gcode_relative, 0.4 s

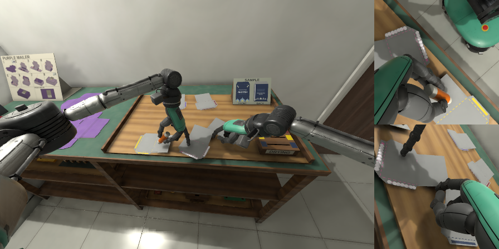R 545 9 787, 2 6 -100, 60 80 6, 0, tips 33 78 95, 29 110 122, 5 40 64, -10 38 59, -22 37 55. L 485 243 827, -22 60 -77, 9 80 60, 12, tips 15 -31 124, 21 -59 127, 4 -58 126, -21 -142 100, -20 -37 55. Base. Head 18 29. Camera 190 28 1204, 69 27 -67, 30 -95 -7

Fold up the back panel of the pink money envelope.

T1 G91 G1 X37.5 Y38.4 Z0.5 A0.1 B-0.2 C0.5 S0.0
T2 G91 G1 X0.0 Y0.0 Z0.0 A0.0 B0.0 C0.0 S0.0
